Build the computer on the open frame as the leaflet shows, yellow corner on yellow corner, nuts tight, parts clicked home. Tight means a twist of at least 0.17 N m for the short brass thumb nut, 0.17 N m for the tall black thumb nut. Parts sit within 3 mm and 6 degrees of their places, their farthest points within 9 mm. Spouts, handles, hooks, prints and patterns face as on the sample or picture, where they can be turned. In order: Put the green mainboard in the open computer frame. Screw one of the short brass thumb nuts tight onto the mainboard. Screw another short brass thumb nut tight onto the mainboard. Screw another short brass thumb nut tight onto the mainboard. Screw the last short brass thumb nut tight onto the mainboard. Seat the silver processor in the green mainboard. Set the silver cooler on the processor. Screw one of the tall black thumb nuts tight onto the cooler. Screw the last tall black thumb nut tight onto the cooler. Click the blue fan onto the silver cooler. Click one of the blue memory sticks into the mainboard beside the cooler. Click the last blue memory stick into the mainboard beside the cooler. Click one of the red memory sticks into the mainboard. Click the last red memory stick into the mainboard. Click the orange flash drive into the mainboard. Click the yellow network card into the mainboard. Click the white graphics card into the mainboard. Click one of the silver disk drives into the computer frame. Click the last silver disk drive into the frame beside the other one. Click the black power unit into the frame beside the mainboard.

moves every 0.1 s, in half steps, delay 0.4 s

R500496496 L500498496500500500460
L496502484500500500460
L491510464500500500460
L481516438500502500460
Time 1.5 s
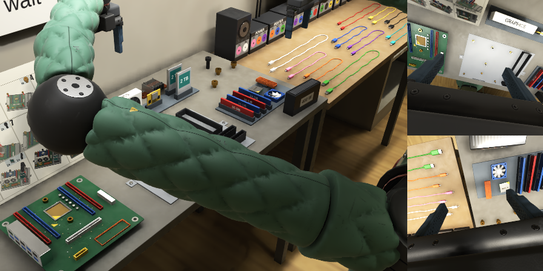C535 R581654621500600500440500420110e701625591 L436633514500600500560500580110e451594388

L472518413500502500468
L468520399e487524428
L466520395500502500500e491522420
L468520397e493526424
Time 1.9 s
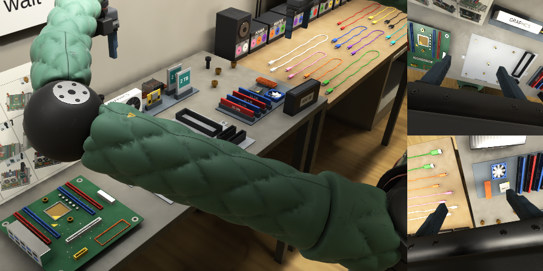C535 R581654621500600500440500420110e701625591 L434634509500600500560500580075e451595385

L470522401e497526426
L468528399500502498500e499530422
L468530399e501530426
L468534401500502500500e505530426
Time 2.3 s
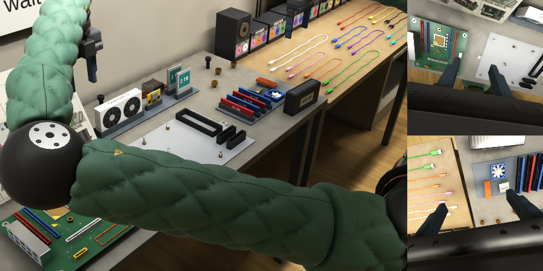C535 R581654620500600500440500420110e701625591 L427639487499600500561500579054e448599365

L470538403e507532432
L470542405500502500500e509534434
L470546405e511534434
L472554409e511538440
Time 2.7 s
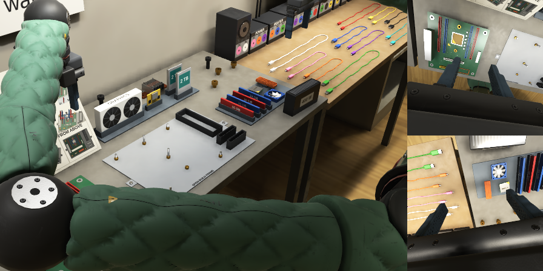C535 R581654621500600500440500420110e701625591 L420646466500600500562500578054e449605345

L473562416500502500500e513536444
L475570420
L475576426
L479582438
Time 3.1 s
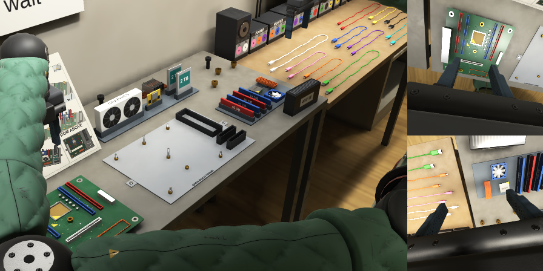C535 R581654621500600500440500420110e701625591 L414656445500600500563500577054e452612326

L485588446500502500500
L491580462e504524486
L494562480
L498538492
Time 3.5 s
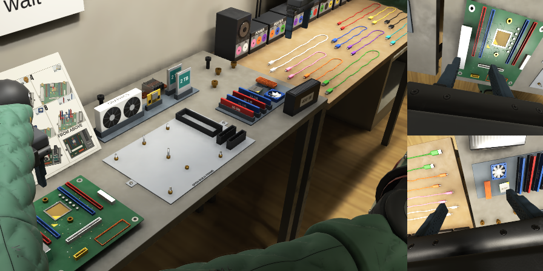C535 R581654621500600500440500420110e701625591 L408673429500600501564500577054e456620312

hold
L502498498
hold
hold
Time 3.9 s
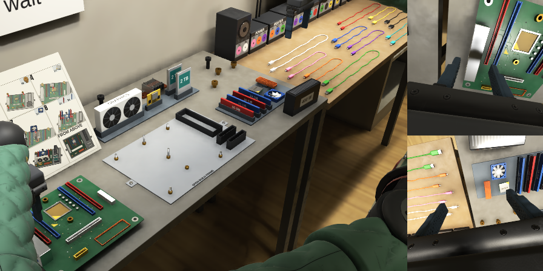C535 R581654621500600500440500420110e701625591 L406689422500600500565500576054e459626306

hold
hold
L502496498
hold
hold
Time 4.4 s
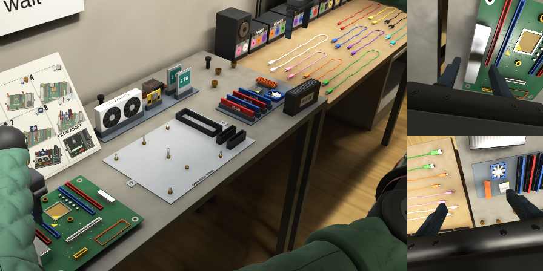C535 R581654621500600500440500420110e701625591 L406690422500600500565500576054e459627306

L500500498
L500512498498500500500
L500524500
L500534500
L500538500
L500532498
L502522496
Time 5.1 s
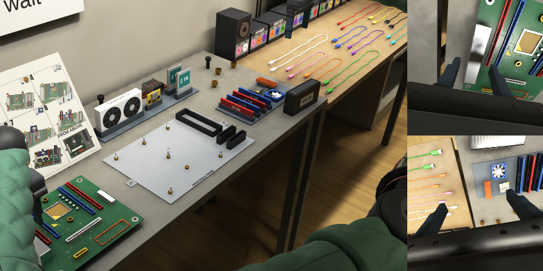C535 R581654621500600500440500420110e701625591 L406691422500600500565500576054e459627306

L502510498
hold
hold
L502498498500500500460
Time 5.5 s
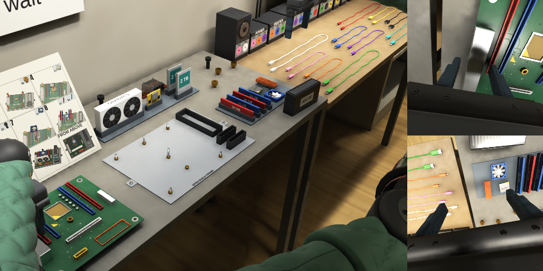C535 R581654621500600500440500420110e701625591 L406699422500600499565500576054e458629307

L502498498500500500460
L500498498500500500460
L500496498500500500464
hold
hold
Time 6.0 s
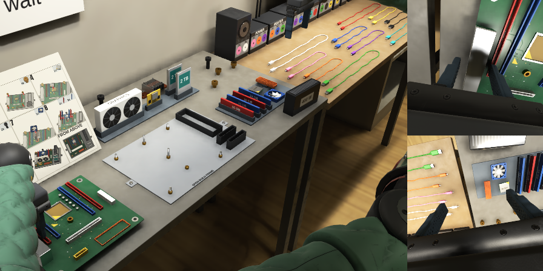C535 R581654621500600500440500420110e701625591 L406701422500600499565500576054e458630307

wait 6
L504468500
L510444508e494480516
L529436535
L549440559
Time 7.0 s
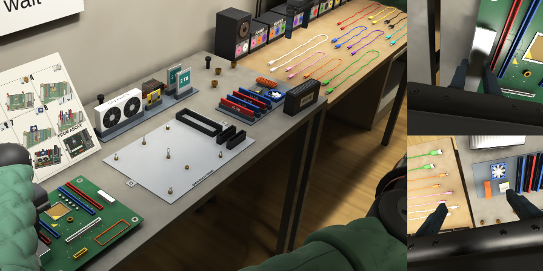C535 R581654621500600500440500420110e701625591 L406701422500600499565501576028e458630307

L563456575
L569472583e475484564
L570482587e473484576
L571484585e475488574
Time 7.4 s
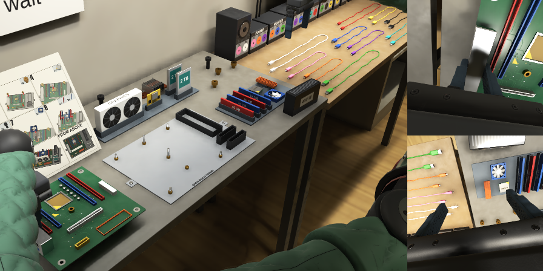C535 R581654620500600500440500420110e701625591 L409692425500600499565501576028e457627309

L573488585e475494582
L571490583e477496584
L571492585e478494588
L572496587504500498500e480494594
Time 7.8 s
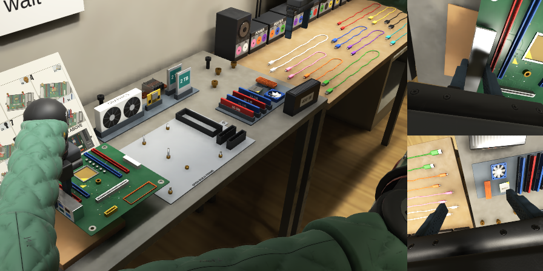C535 R581654621500600500440500420110e701625591 L422686443499600498564502576028e453623321

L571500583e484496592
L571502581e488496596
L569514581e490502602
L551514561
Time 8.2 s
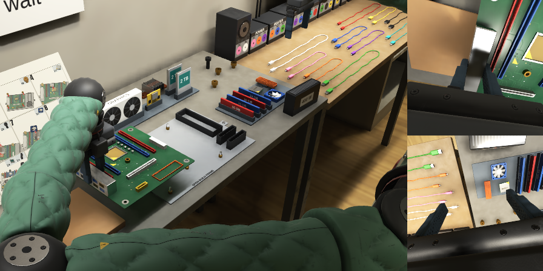C535 R581654621500600500440500420110e701625591 L438685463499600498564502577028e448620338

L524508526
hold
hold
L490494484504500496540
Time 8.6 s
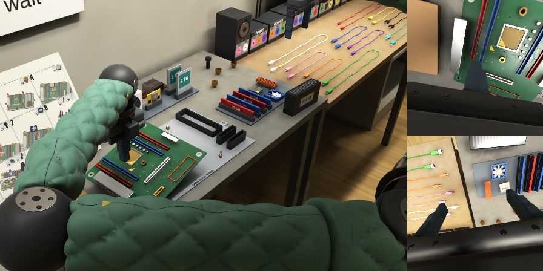C535 R581654621500600500440500420110e701625591 L453686482500600500564500577000e445619356

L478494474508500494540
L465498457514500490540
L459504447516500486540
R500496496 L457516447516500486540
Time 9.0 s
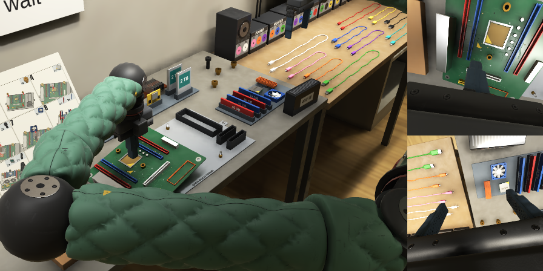C535 R581654621500600500440500420110e701625591 L456688486500600500564500577000e445619360

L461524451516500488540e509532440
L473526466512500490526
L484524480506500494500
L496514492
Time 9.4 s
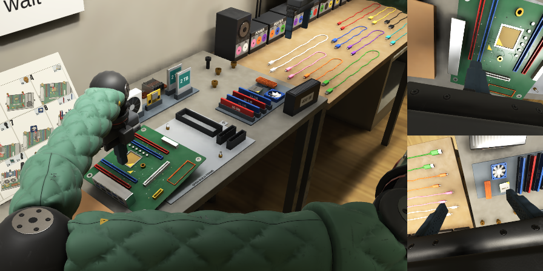C535 R581654621500600500440500420110e701625591 L449688478507599509564488576000e446624346

L498504496
hold
hold
hold
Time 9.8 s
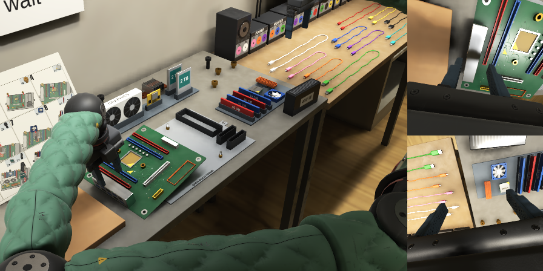C535 R581654621500600500440500420110e701626591 L443694471514597518563477574046e448629335

hold
L500498496
hold
L500498496
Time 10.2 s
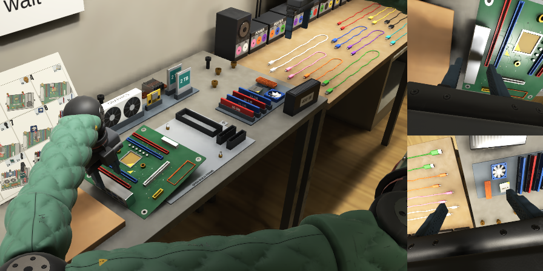C535 R581654621500600500440500420110e701626591 L443694471514597518563477574046e448630335

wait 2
L504512500
L506526504
L506534504
L504534504
L506530502
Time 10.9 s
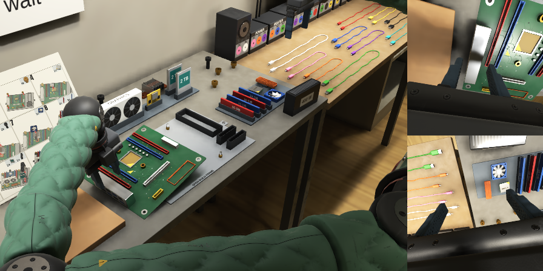C535 R581654621500600500440500420110e701626591 L443695470514597518563477575046e448630335

L506522502
L504512500
hold
hold
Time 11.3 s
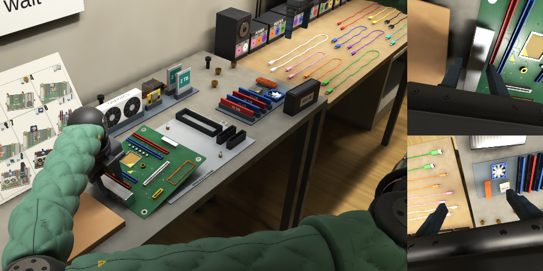C535 R581654621500600500440500420110e701626591 L444703472514597517563477575046e447633336

L500498498500500500460
L500498498500500500460
L500498498500500500460
L500496496500500500460
L500496496500500500473
hold
